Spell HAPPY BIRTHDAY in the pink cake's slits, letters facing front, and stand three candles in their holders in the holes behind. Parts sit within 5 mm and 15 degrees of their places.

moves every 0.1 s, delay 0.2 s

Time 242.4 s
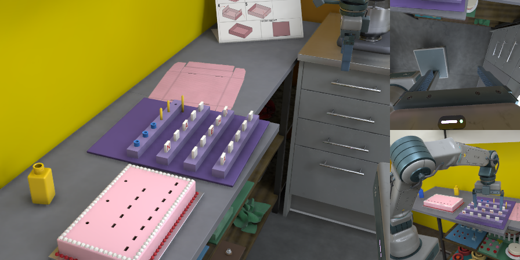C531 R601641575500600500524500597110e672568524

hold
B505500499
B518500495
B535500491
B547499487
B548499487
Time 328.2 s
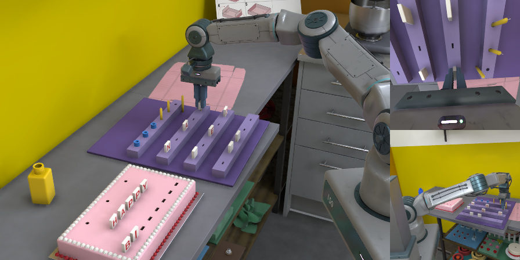C531 R505690607500600500407500537007e580617563

R491464464500525500500
R489475453500529500500
R488487447500532500500
R488494445500534500500
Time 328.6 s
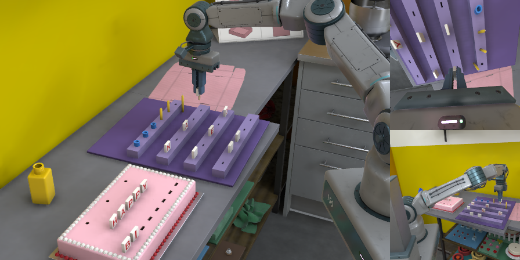C531 R503675599500600500417500556007e582606560

R487497444499535500500e494472484
R487498444499536500500
R487498445500537500500
R488499446500538500500
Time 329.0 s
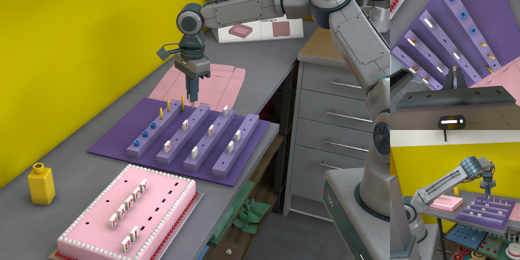C531 R498672577500600500451500587007e582594555

R488499447500538500500
R488499448500538500500
R488498449500537500500
R488498449500537500500
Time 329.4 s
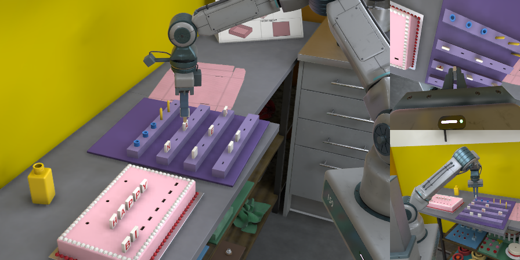C531 R494671554500600500502500600007e577584546

R488498448500538500500
R489499448500538500500e481482469
R488499448500538501500e482487473
R488498447500537501500e483492477
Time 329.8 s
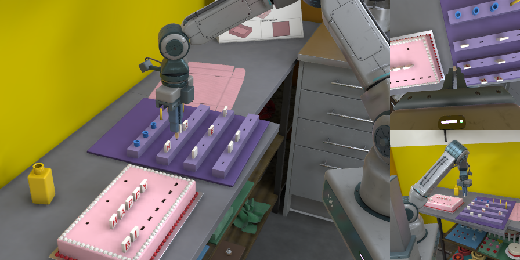C531 R489671533500600501552499585007e569576536

R488498446500537500500e482497481
R487498445500537500500e481498479
R487499445500537500500e480500480
R487499445500536500500e480500478
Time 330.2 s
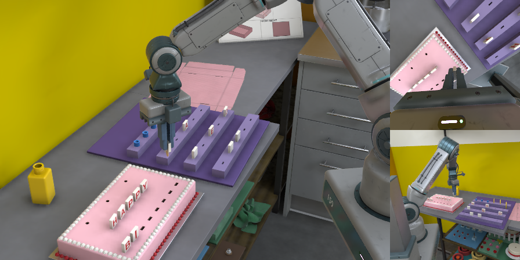C531 R484670511500600501588500547007e562572525

R488499445500534500500e479503479
R487499444500532501500e478505479
R488500448500529501500e479509483
R489501455499524501500e481508483
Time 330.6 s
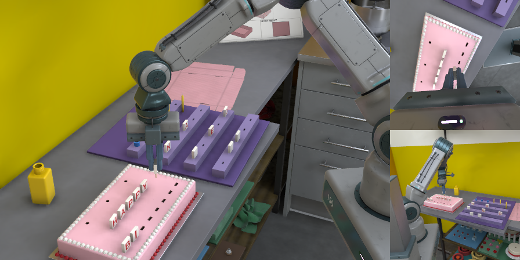C531 R479670488501600501600499499007e553573516

R492504465499517500500e484506484
R495505476500510500500e488504487
R497506486e493504492
R499505495
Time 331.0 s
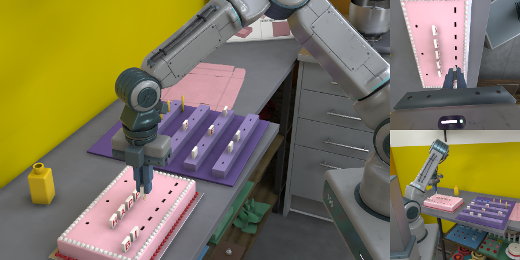C531 R475670469500600500594500465007e545576509

hold
R500501500
R500500500
hold
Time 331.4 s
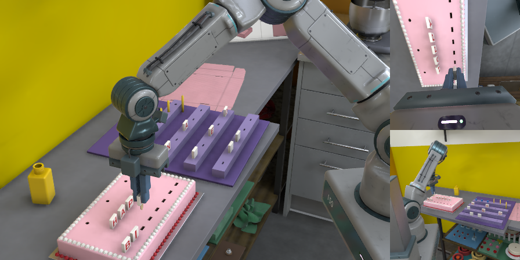C531 R474672466500600500592500462007e543577507

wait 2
R499510498500501500500
R499519497
R499525497
R500523499
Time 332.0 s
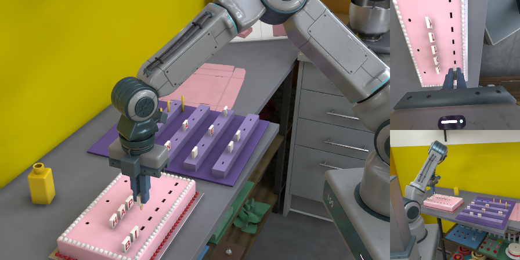C531 R474673466500600500592500461007e542577507

R500520500
R500516500e493511505
R500514500e494512508
R500514500e494512507
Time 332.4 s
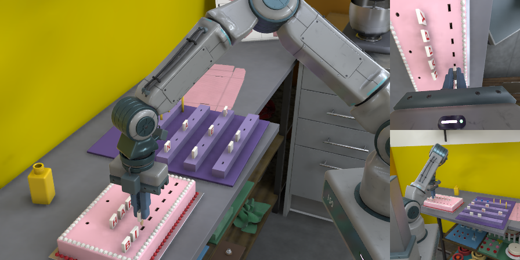C531 R474683465500600500592500461007e539582507

R500513499e495509504
R500512499
hold
R500503499
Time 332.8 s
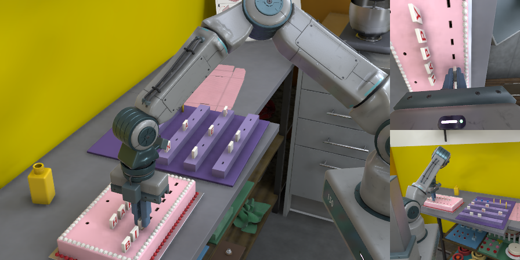C531 R474688465500600501592500461007e536586509

hold
hold
R500501499500500500523
hold
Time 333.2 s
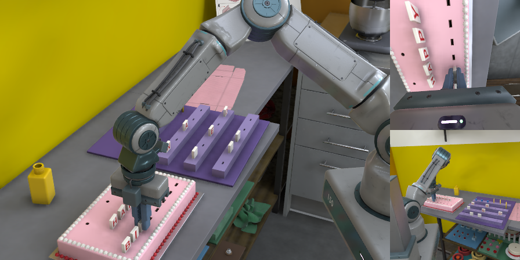C531 R474690465500600500592500461007e536587509

hold
hold
hold
R500495500
R500489501
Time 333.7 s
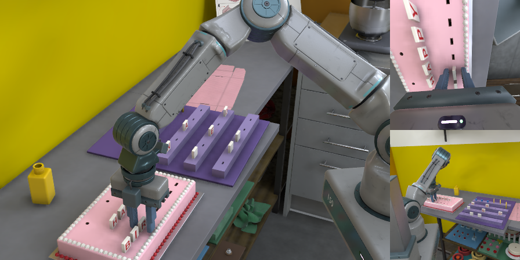C531 R474690465500600500592500461030e536587509

R500479503
R502472507
R508475524
R515485541
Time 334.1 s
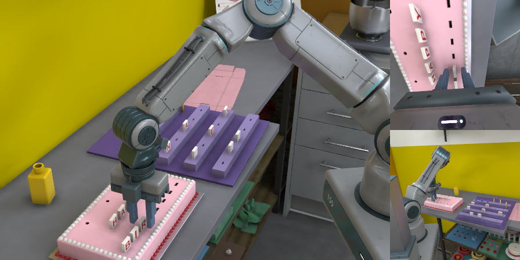C531 R474686465500600500592500461030e537585509

R519494552
R519498553
R519501553500499500500
R519503554
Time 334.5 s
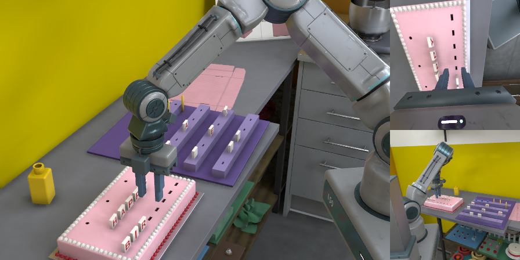C531 R479678479500600500592500461030e547579517

R520503554
R519503553
R519503553
R519503553
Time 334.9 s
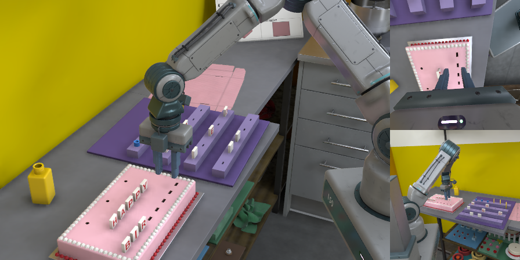C531 R486679502500600500592501462030e559577528

R519503553
R519503552
R517504546500499500500
R514505538
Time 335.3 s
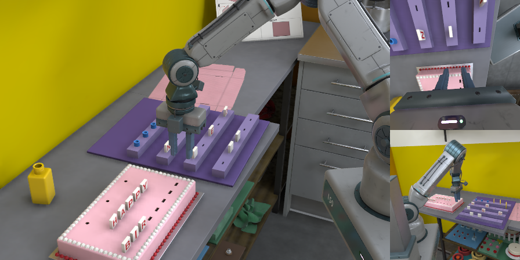C531 R494681523500600500592500462030e569577537

R509507527
R506508518
R503506509
R502503503
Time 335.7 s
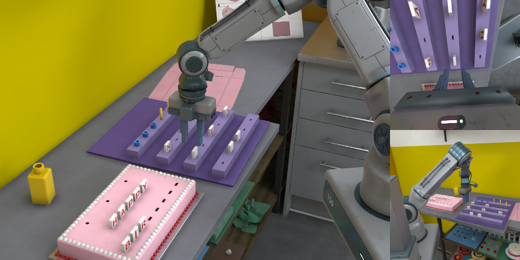C531 R500683540500600500593500463030e576580543

R500501500
hold
hold
hold
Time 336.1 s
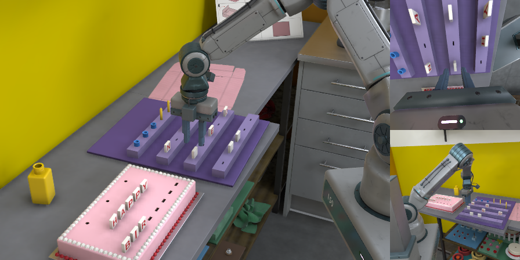C531 R501684542500600500593500463030e577581544

R501505500
R501510500
R500514500
R500515500
R500515500
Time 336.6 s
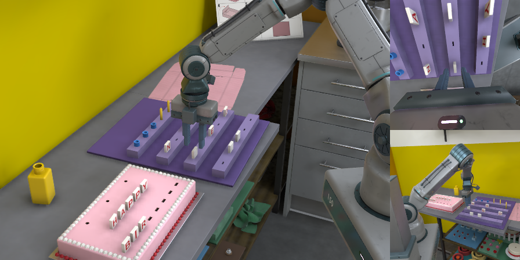C531 R501687542500600500593500463030e576581544

R500512499
R500507499
R500503500
R500501501500501500500
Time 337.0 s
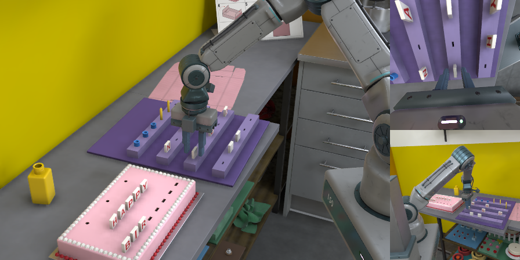C531 R501692542500600500593500463030e574584546

hold
hold
hold
R500500500500500500477
hold
